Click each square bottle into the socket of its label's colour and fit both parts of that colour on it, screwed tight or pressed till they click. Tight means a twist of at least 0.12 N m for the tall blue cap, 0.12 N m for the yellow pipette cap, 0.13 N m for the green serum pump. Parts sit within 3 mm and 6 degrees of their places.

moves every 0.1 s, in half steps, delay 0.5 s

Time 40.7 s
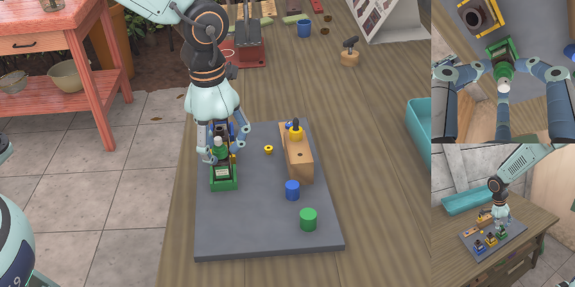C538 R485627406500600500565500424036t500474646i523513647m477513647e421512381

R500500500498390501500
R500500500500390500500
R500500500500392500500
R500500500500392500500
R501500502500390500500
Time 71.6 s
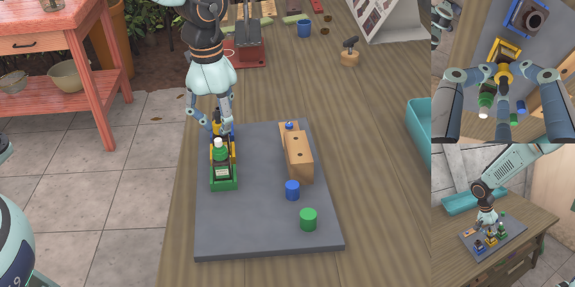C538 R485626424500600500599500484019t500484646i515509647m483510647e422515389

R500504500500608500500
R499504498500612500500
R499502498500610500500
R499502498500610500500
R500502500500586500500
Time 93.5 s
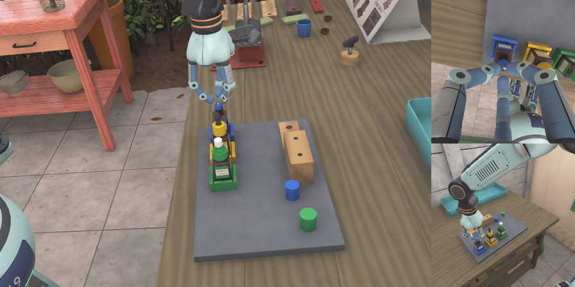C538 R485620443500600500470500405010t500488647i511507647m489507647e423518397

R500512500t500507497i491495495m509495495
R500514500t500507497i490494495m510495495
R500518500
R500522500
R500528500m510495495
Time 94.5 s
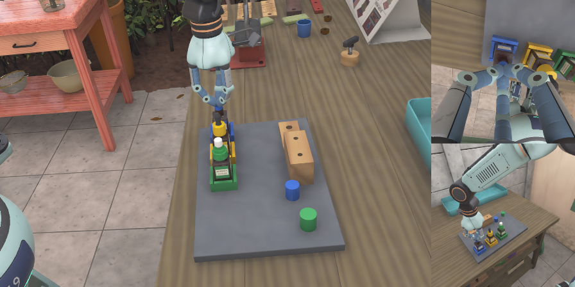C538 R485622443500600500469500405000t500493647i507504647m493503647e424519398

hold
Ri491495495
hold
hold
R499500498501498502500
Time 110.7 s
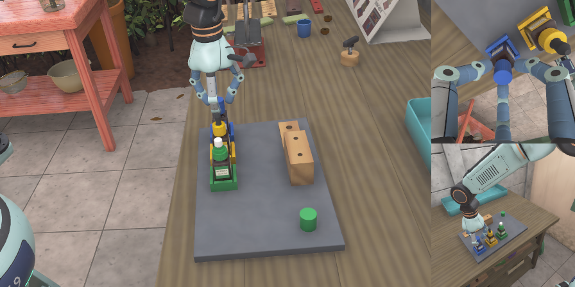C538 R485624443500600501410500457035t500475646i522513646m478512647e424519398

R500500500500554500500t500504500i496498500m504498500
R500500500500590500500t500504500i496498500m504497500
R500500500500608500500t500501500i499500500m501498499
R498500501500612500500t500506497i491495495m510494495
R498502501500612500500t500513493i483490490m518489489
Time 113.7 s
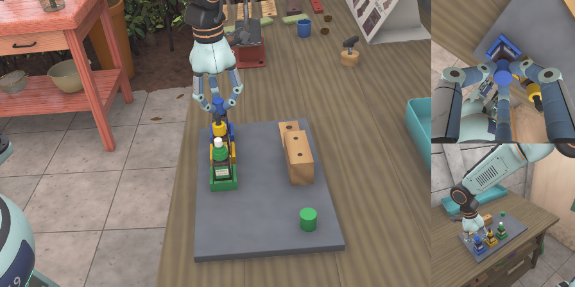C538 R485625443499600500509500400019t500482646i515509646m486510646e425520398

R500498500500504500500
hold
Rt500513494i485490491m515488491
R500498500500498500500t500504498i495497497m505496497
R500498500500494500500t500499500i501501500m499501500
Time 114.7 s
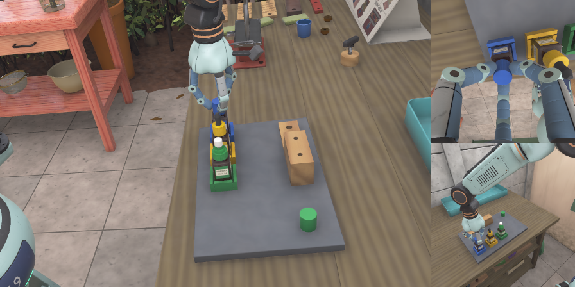C538 R485625443500600500435500424021t500481646i516509646m485509646e425519398

R500500500500396500500
R500500500500398500500
R500500500500400500500
R500500500500398500500
R500500500500396500500
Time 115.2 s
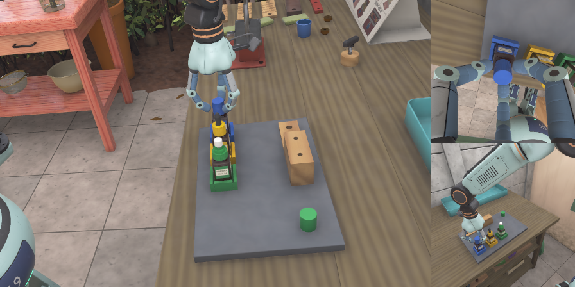C538 R485625443500600500482500402033t500475646i521512646m479513646e425520398

R500500500500398500500
R500500500500398500500
R500500500500398500500
R500500500500398500500
R500500500500398500500
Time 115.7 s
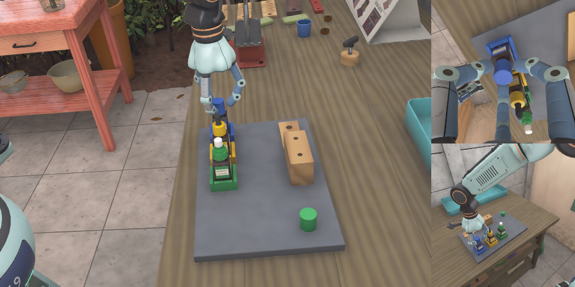C538 R485625443500600500571500429034t500475646i522512646m478513646e425520398

R500500500500406500500
R500500500498442501500
R500500500498478501500
hold
hold
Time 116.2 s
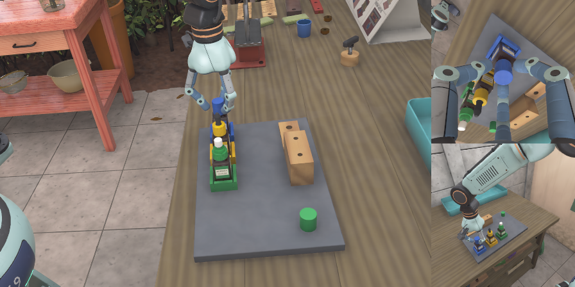C538 R485625443500600500598500518034t500475646i522512646m478513646e424519398

R500500500500502500500t500504500i497498500m504498500
R500500500500504500500
R500500500500508500500
R500500500500518500500t500504500i497498500m504498500
R500500500500552500500i497498500m504498500
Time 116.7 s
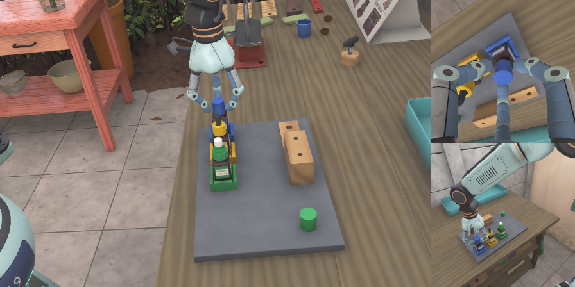C538 R485625443500600500586501551034t500475646i522512646m478513646e425520398

R500500500500586500500t500504500i497498500m504498500
R500502500500600500500t500501500i496498500m500499500
R500502500500604500500t500504498i494497497m506495496
R500502500500604500500t500514493i482491490m518488489
R500502500500606500500t500522488i472485481m528483480
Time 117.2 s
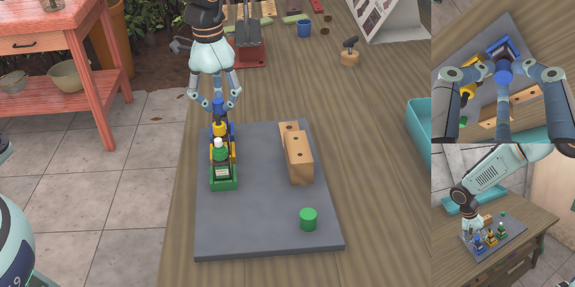C538 R485625443500600500590501544026t500479646i519511646m482510646e425520398

R498500501500606500500t500524487i471485479m529482479
R500500503499604498500t500518491i476489486m522486486
R501500502499604498500t500515492i477492487m518485488
R503500500502606499500t500516492i474493486m517482487
R503500500502606499500t500518490i471493483m519479484
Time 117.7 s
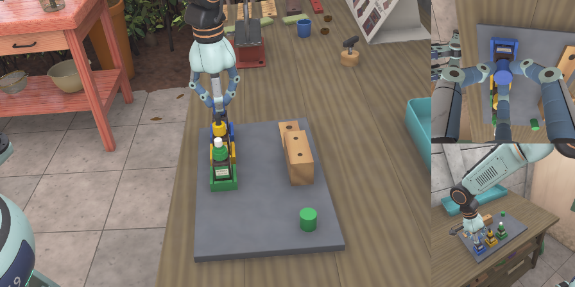C538 R485625443499600500586501449020t500482646i516508646m485509646e425520398

R500500500500500500500t500520488i466495480m518475482
R502500499t500521488i465499481m515472483
Ri466500481m515471482
Ri466499481m517472482
Rt501521488i466499481m517471481
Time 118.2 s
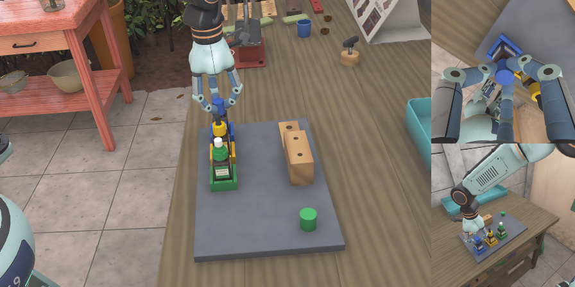C538 R484625443499600501507501400020t500483645i520501645m492515645e425520398

Rt501520489i467498481m518472481
Rt500510496i483498493m510486493
R500502500t500499500i500500501m501500500
Rt500498500i502501500m498501500
R500500500t500496500i503503500m496502500
R500490500t500491500i506507500m489502500
R500474500t500490501i507509501m487503501
R503452491t500494501i504510501m489499501
R513432476i501506501m494498501
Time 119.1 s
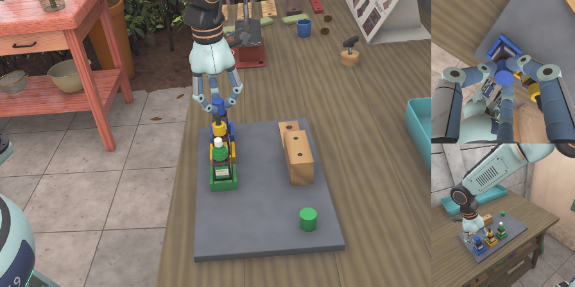C538 R484625443499600500516501401020t500482646i519502645m490515645e425520398

R526442453i499504500
R537468428i499501500
R544494413m500499500
R546510409
R546520412
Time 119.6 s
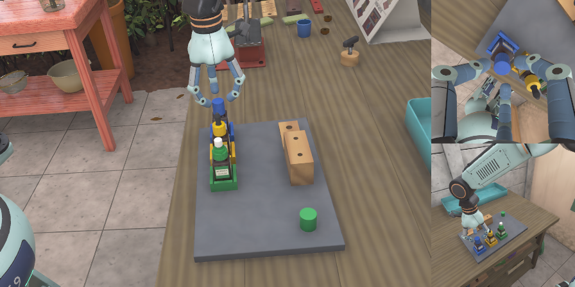C538 R485619442500600501516501401040t500472646i526510646m478517646e423518396

R546526412
R544528413
R544532413
R545534415499498498500
R544536413
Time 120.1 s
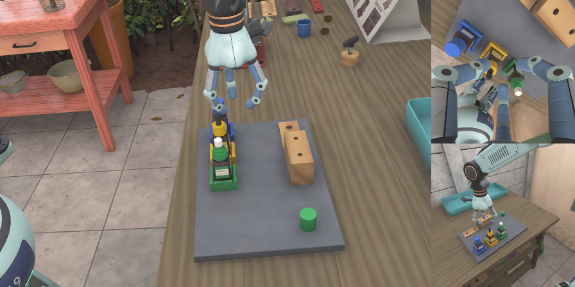C538 R496613421499600501516501401041t500472647i525514646m475514646e424516388

R543534414
R542536417
R542536420
R536534429
R527532444
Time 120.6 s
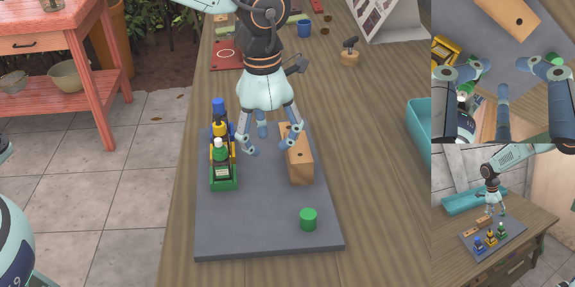C538 R507620400499600501516501401041t500472647i525514646m475514646e432522380

R518526466
R509514484
hold
hold
R500502500
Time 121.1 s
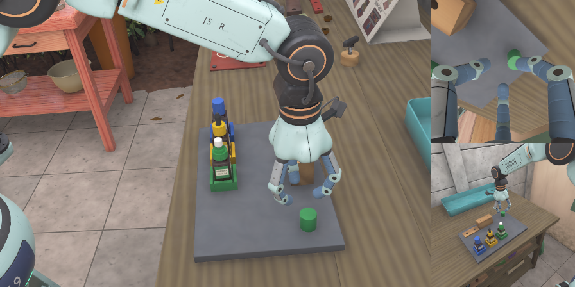C538 R520631377500600501517501401040t500472647i525514646m475514646e441531372

R500518500
R500532500
R500534500
R500526500
R500516500
hold
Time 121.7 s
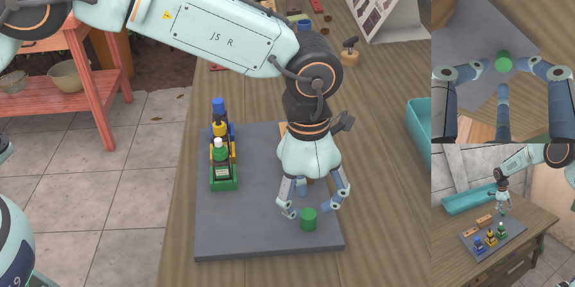C538 R521633373500600501517501401040t500472647i525514646m475514646e443534370

hold
hold
Rt500505500i496498500m504498500
hold
Rt500505500i496498500m504498500
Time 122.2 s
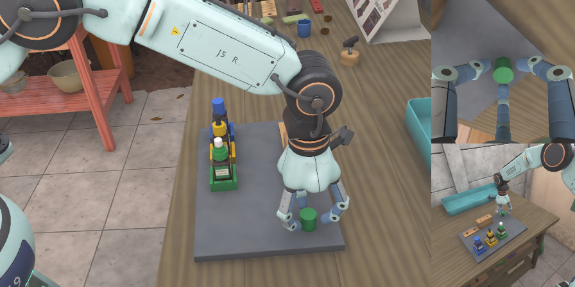C538 R521641373500600501517501401040t500472647i525514646m475514646e445538370

Rt500505500i496498500m504498500
Rt500505500i496498500m504498500
Rt500505500i496498500m504498500
Rt500505500i496498500m504497500
Rt500503499i497498499m502498499
Rt500507497i491495496m508495496
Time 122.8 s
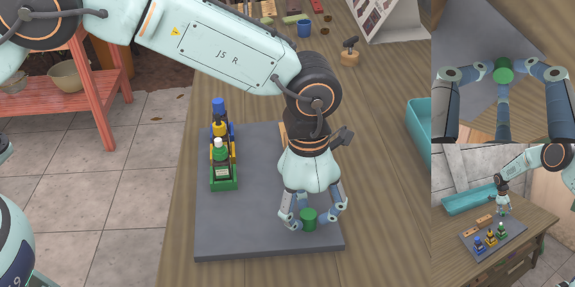C538 R521641373500600501517501401032t500477647i521512646m479512646e445538370

Rt500511494i486492492m514492492
Rt500512494i485491492m515491492
hold
hold
R496486505
R488468511
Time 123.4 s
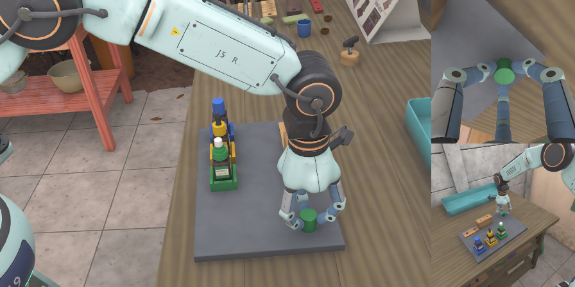C538 R521640373500600501517501401025t500481647i519511647m482511647e445538370

R471454528
R454446542
R443442552
R440444557
R436444559
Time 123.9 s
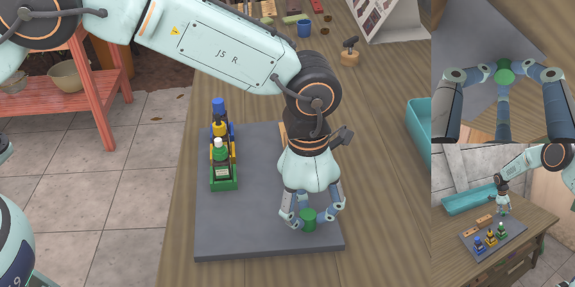C538 R521640373500600501517501401023t500482646i518510646m482511646e445537370

R436444559
R436448559
R438450558
R440458557
R445468551
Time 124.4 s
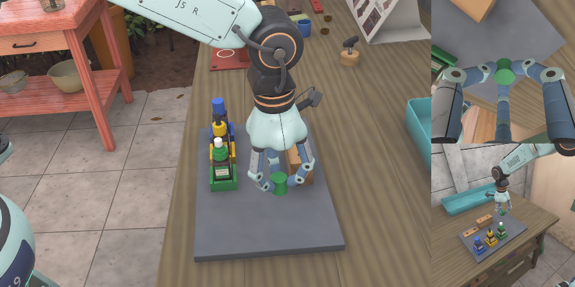C538 R510627383500600500517500401023t500482646i518510646m482511646e433522374

R459486536
R478502520
R491506509
hold
hold
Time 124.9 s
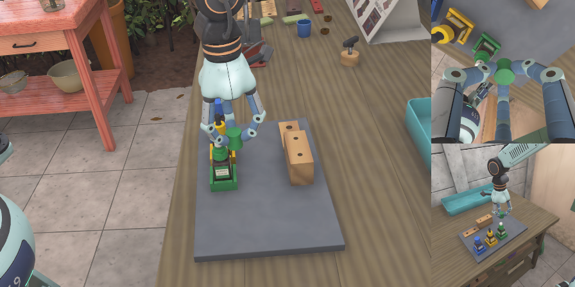C538 R493613399501600500517500401023t500482646i518510646m482511646e418510377

hold
R501512502
R501522504
R501528504
R500528503
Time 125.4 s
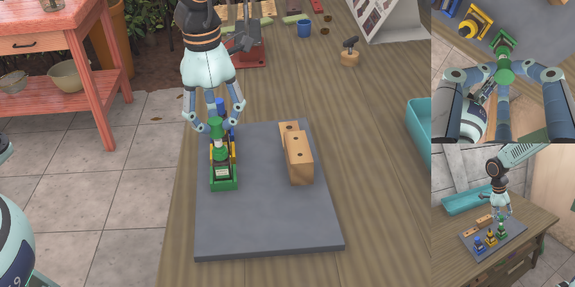C538 R485611405500600500517500401023t500482646i518510646m482511646e414507378

R500524500
R500520500
R500516500
R500512500
R500506500
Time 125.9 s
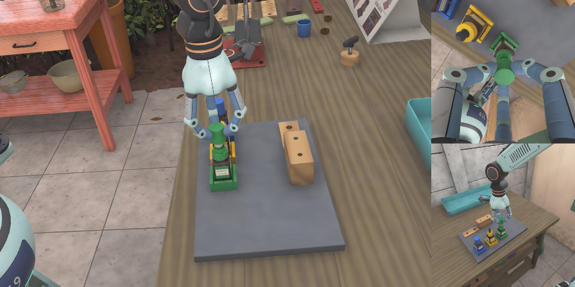C538 R485616406500600500517500401023t500482646i518510646m482511646e416509379

hold
hold
Rt500505498i493496497m508496497
R500498500t500499500i499500500m501500500
Rt500498500i502501500m498501500
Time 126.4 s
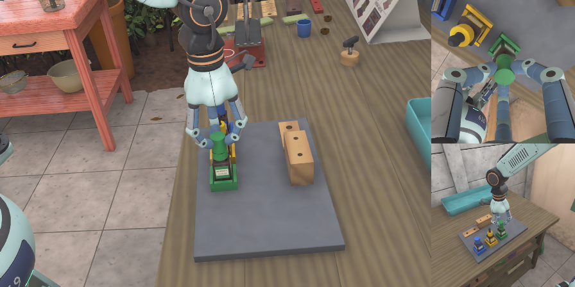C538 R485620406500600500517500401023t500482646i518510646m482511646e418510380

R500494500t500496500i503502500m496502500
R500476497t500496500i504502500m496502500
R499462496i503502500m497502500
R500472497t500496500i501501500m499500500
R500490500
hold
R500500500
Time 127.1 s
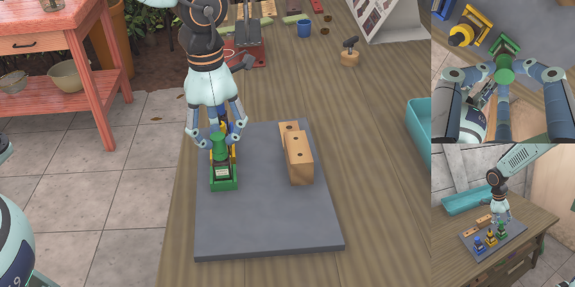C538 R485619406500600500517500401028t500480647i520511646m480512646e418510380

Rt500505500i496498500m504498500
R500502500
Rt500505500i496497500m504498500
R500504500t500505500i496497500m504497500
Rt500505500i496497500m504497500
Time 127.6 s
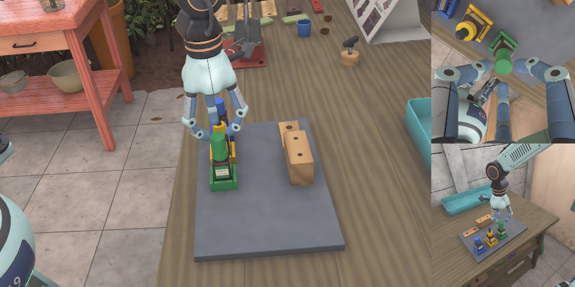C538 R485614406500600500517500401035t500474647i522513646m478513647e415508379

R500502500t500505500i496498500m504497500
R500502500t500505500i496498500m505498500
R500504500t500505500i496498500m505498500
R500504500t500505500i496498500m505498500
R500506500t500504500i495497500m505497500
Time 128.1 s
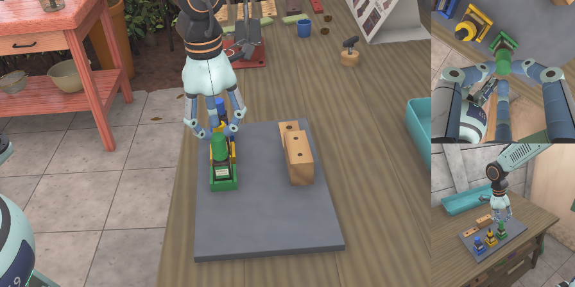C538 R485615406500600500517500401023t500481647i517510647m483510647e416508379

R500510500t500501499i498499499m502499499
R500512500t500505498i493496497m506496497
R500516500t500509496i489494494m510494494
R500518500t500511496i488493493m512493493
R500522497t500509496
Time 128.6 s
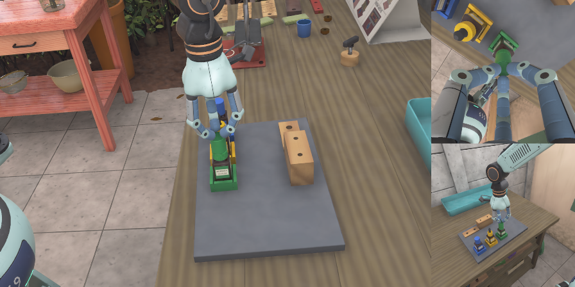C538 R485615406500600500517500401009t500489647i512507647m489507647e416509379

R499526496
R501528494
R501534494
R501538494
R504502499500500500500
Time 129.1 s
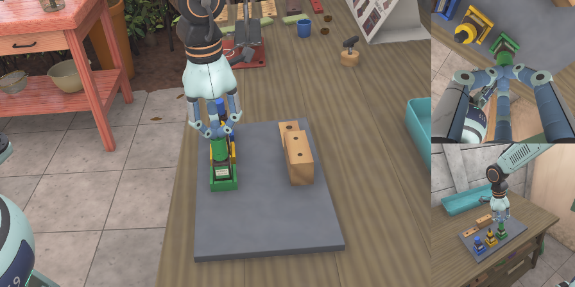C538 R485616406500600501517501401000t500493645i506504645m494504645e417509379

hold
hold
hold
hold
hold
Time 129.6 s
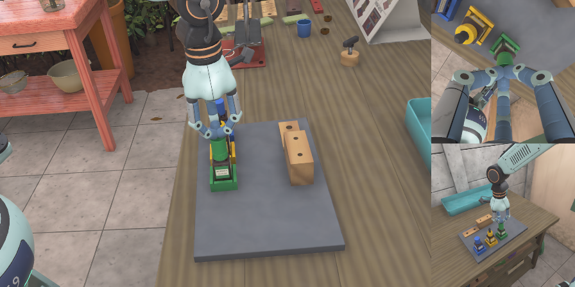C538 R485617406501600502517502401000t500494644i506504644m494504644e417509379

R497496500
R497490500t500506497
Rt500497502i503502502m497501502
Rt500501500i499499500m501499500
Rt500497501i502501502m498501502
Rm499500501
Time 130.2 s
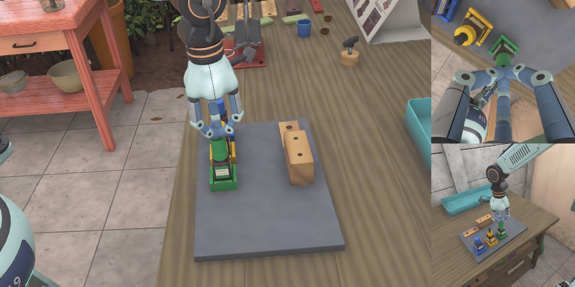C538 R486617406501600502516502401000t500494645i506504644m494504645e417509379

hold
R500494500t500491500i507504500m492504500
R500478500t500480500i517510500m482510500
R500458500t500479500i519510500m481511500
R500432500498500501500
R500414500i508504500
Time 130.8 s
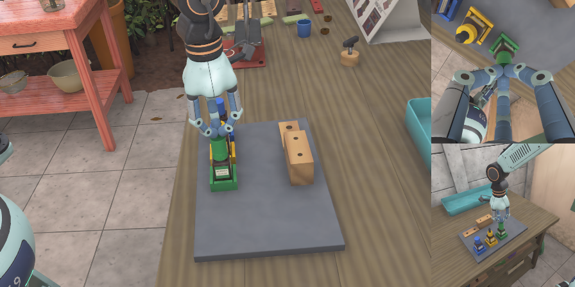C538 R485615406501600502516501401003t500491646i508505646m492505646e416509379

R500410500i503502500
R500420500
R500442500498500501500
R501468502
R501486502
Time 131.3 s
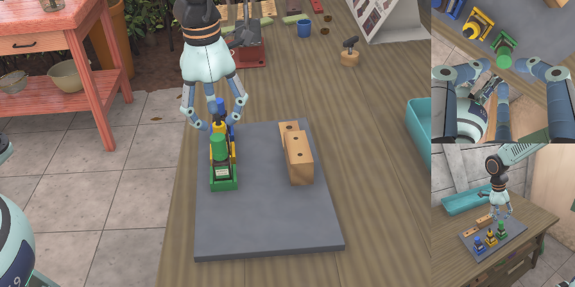C538 R485609406501600501517501401038t500472646i523513647m477513647e412506378

hold
hold
hold
hold
hold
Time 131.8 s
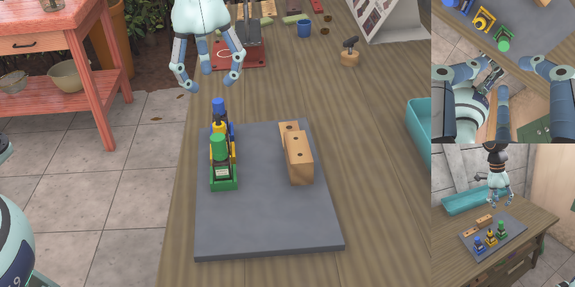C538 R485588406500600500517500401048t500468646i528516647m472516647e407504377

hold
hold
hold
hold
hold
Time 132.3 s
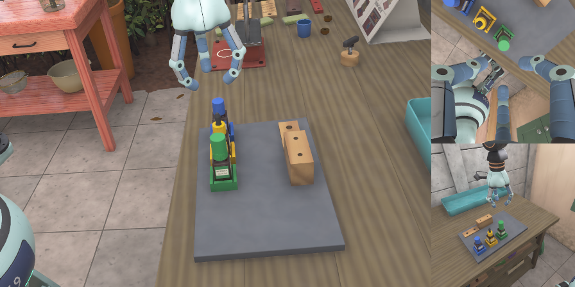C538 R485588406500600500517500401048t500468646i528516647m472516647e407504377

hold
hold
hold
hold
hold
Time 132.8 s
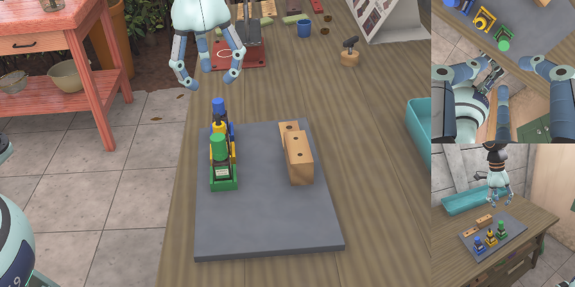C538 R485588406500600500517500401048t500468646i528516647m472516647e407504377

done
